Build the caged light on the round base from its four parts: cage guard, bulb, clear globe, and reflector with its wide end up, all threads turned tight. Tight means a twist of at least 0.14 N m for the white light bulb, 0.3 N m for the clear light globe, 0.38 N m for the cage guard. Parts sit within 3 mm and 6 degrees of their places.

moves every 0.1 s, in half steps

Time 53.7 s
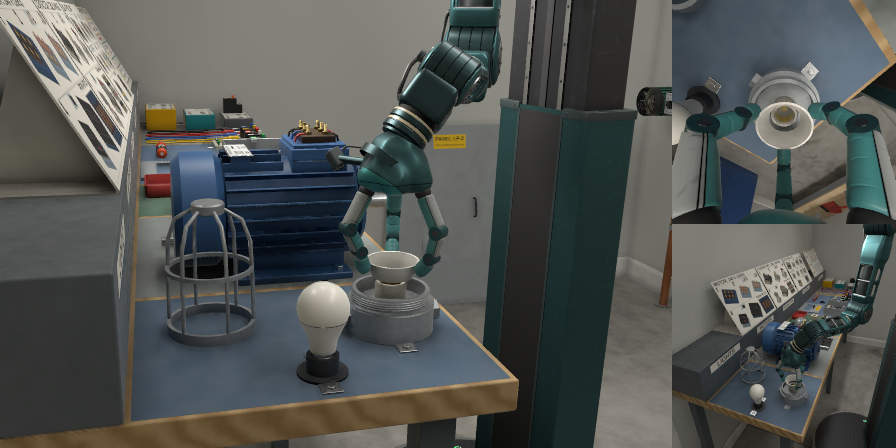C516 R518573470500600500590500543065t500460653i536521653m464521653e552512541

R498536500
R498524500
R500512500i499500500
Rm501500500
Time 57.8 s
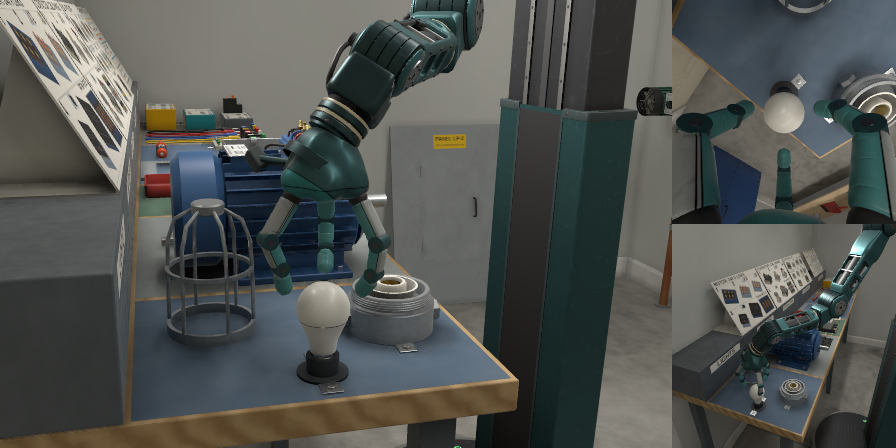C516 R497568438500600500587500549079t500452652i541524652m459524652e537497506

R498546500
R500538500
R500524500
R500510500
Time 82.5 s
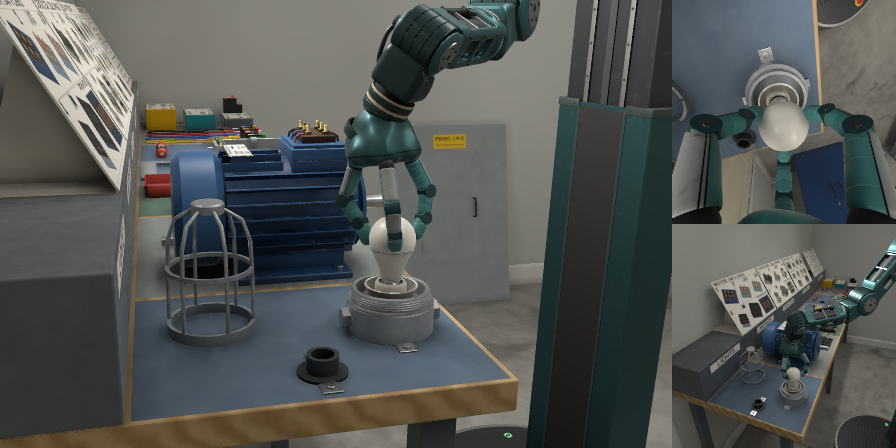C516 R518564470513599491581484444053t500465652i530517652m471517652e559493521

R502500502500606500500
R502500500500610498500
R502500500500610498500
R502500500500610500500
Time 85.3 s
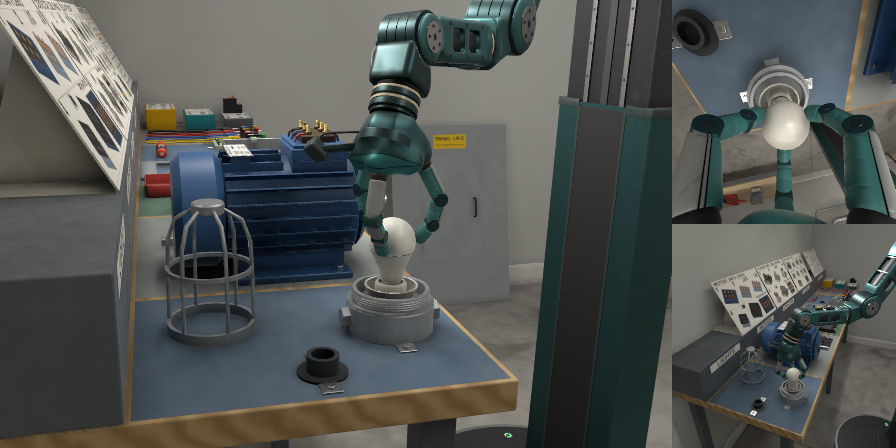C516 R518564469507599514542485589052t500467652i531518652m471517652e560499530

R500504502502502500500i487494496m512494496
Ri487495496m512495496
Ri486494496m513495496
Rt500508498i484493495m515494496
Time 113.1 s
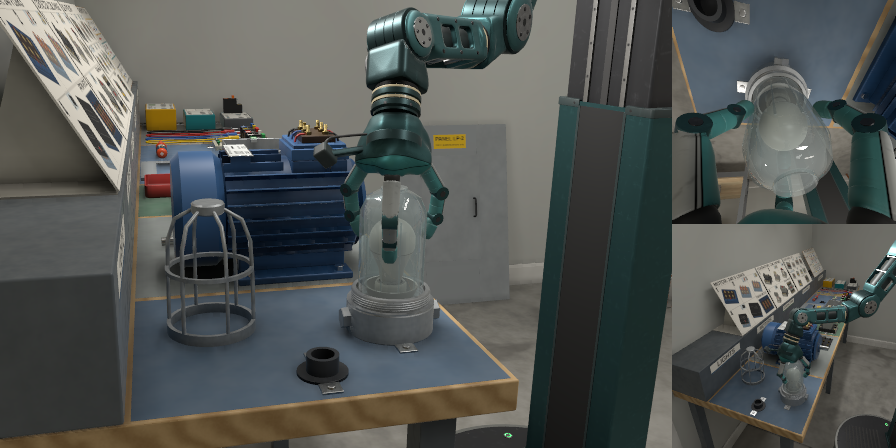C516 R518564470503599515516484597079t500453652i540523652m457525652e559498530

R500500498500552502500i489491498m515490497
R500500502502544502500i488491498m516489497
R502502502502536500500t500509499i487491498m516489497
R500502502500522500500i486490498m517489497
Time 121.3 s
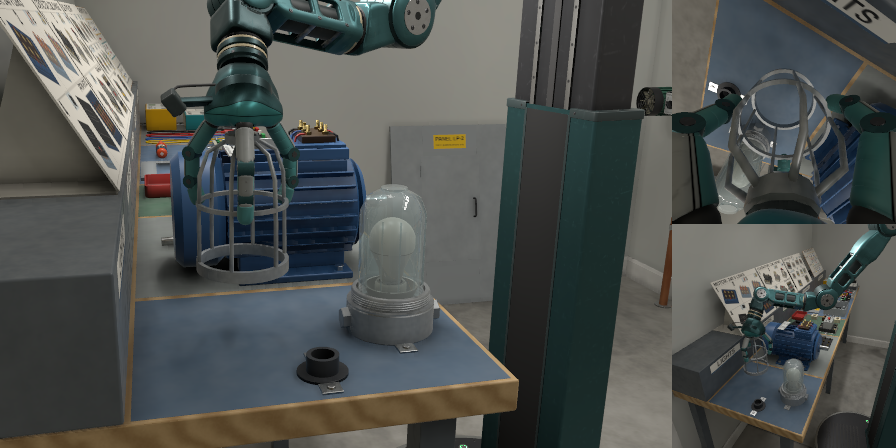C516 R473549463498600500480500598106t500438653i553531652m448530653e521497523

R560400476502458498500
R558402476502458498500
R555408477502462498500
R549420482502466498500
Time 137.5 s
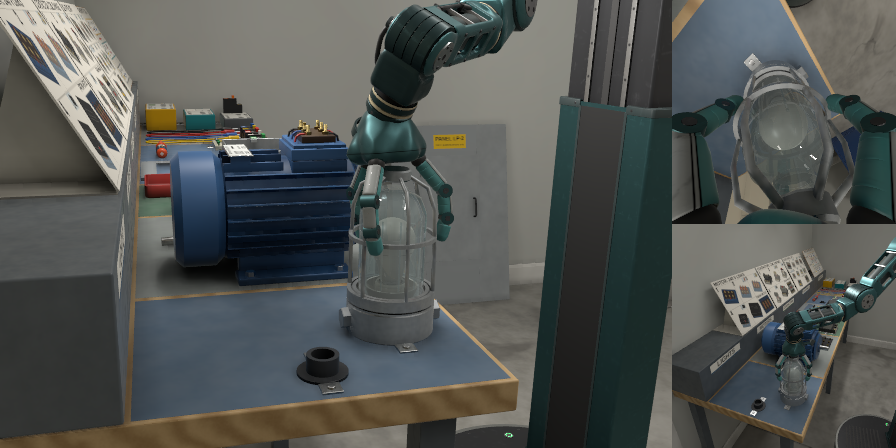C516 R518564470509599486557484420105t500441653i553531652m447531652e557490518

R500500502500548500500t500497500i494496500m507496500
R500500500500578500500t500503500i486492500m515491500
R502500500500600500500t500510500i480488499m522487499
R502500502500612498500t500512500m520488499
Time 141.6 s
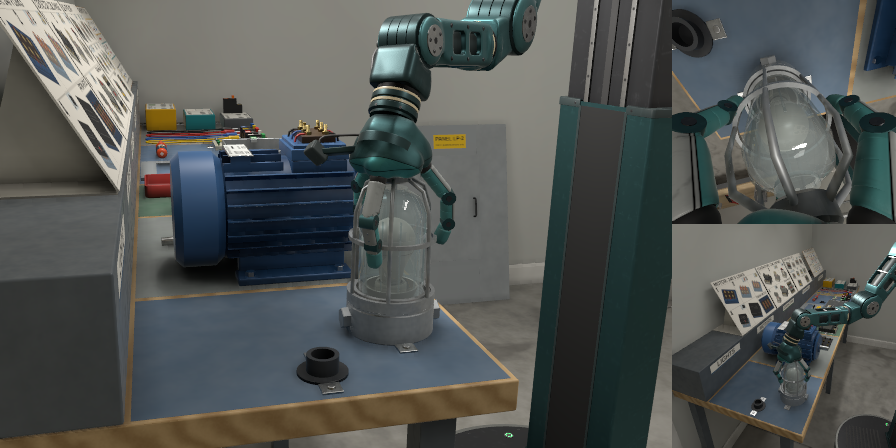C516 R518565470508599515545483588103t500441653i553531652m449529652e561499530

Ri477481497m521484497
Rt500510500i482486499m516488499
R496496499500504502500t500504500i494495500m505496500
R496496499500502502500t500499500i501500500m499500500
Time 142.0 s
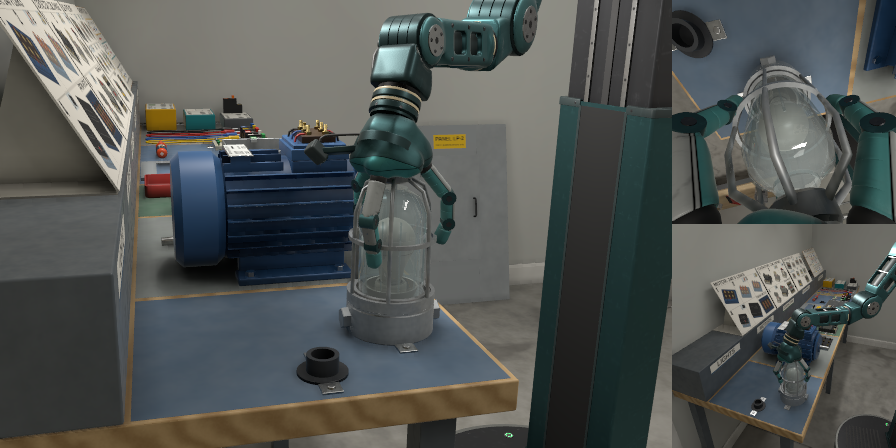C516 R518565470507599515545483588104t500441653i554531652m448530652e561499530

R496494499t500499500i501501500m499501500
R498490498498500500500t500498500i501501500m499501500
R500476500496498501500t500498500i501501500m499500500
R500460502496496503500t500494500i504502500m496502500
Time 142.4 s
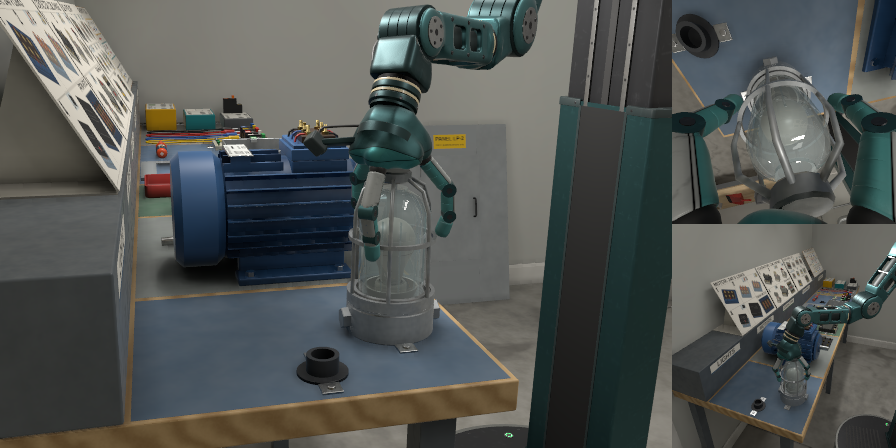C516 R518561470506599513544486588110t500438653i556532652m446531652e561499531

R501440504495494503500t500487500i509505500m491505500
R501426504493492504500t500485500i513507500m487508500
R503416504493490504500i509505500
R505410507493490504500t500494500
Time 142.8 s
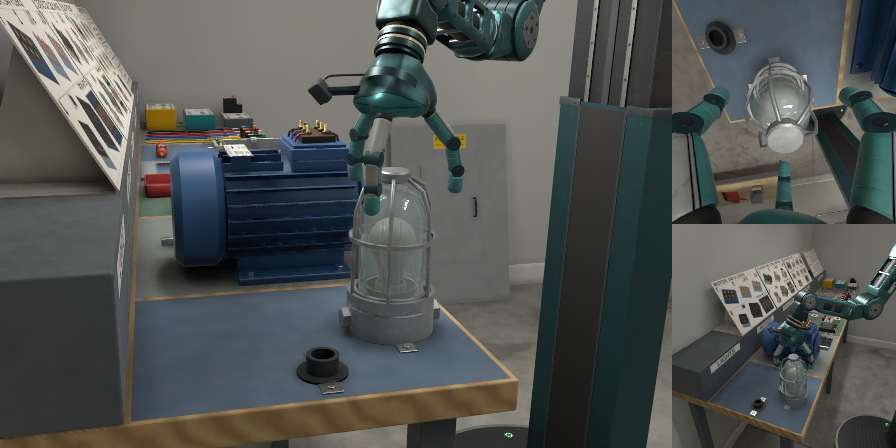C516 R518546470503600508539492592139t500422653i568539653m433539653e562501533

R513408516493490504500
R520410527493490504500t500499500
R525420534494490501500
R526430538494490501500t500501500
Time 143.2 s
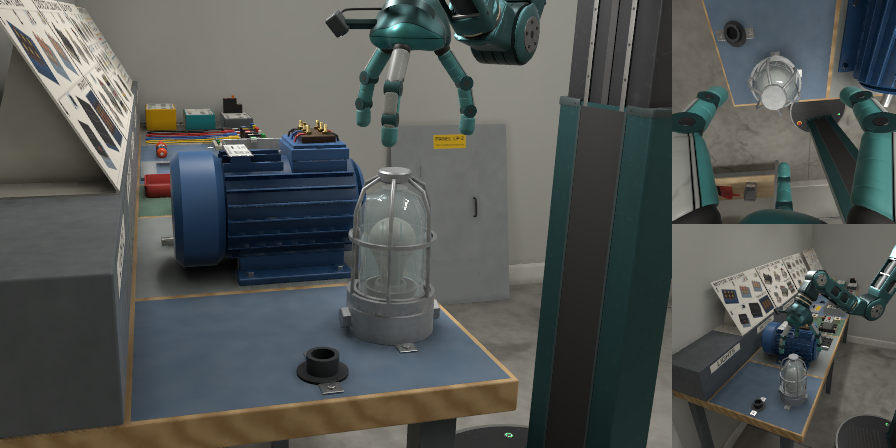C516 R522528476500600502533498594141t500421653i568539652m432539653e563503536

R522448530496492501500
R515466522498494500500
R508486511
R503496504
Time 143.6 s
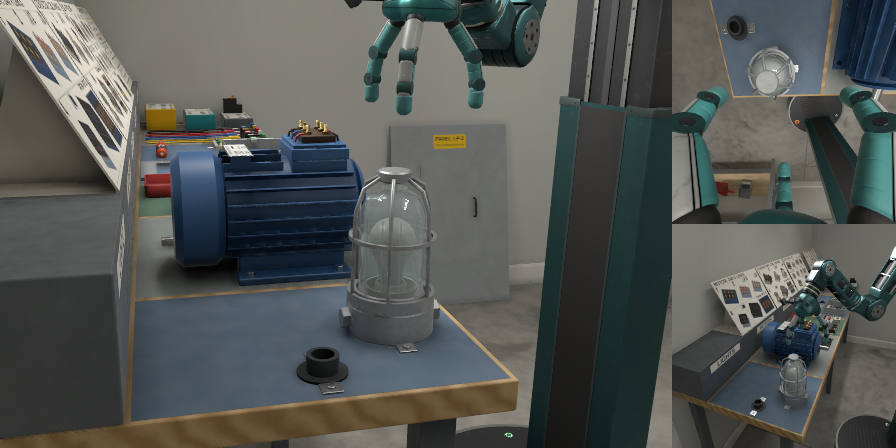C516 R525522479499600500529501596140t500422653i568539652m432539653e564504538

hold
hold
hold
hold
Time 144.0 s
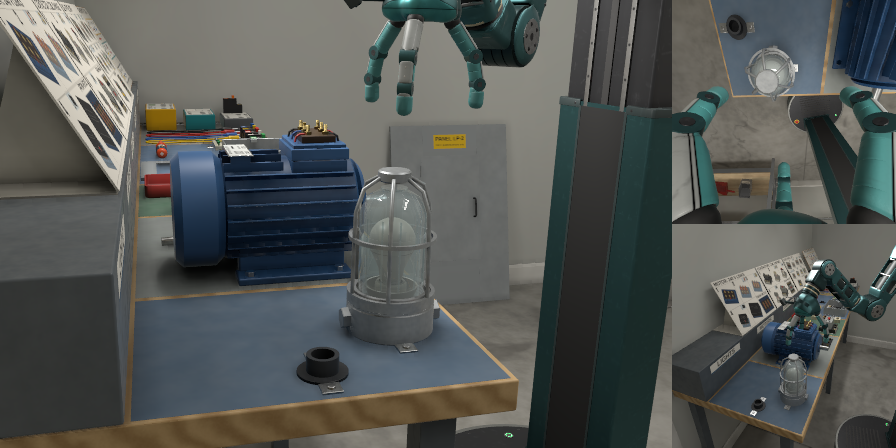C516 R525522479499600500529500596140t500422653i568539652m432539653e564504537

hold
hold
hold
hold
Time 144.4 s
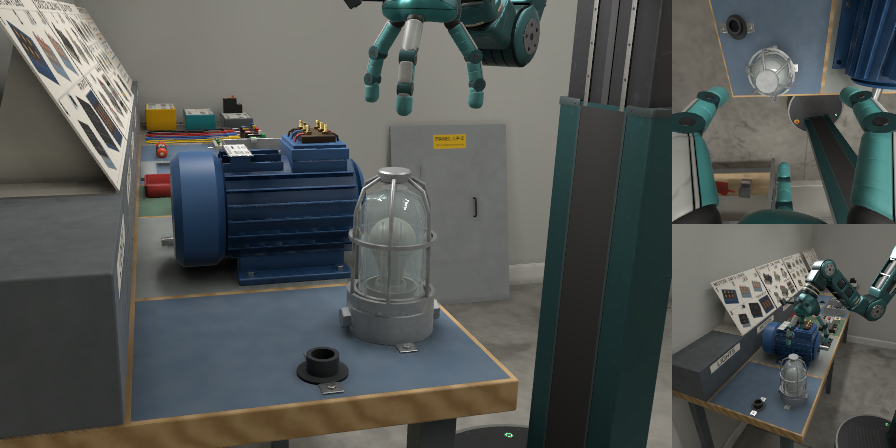C516 R525522479499600500529500596140t500422653i568539652m432539653e564504537

done
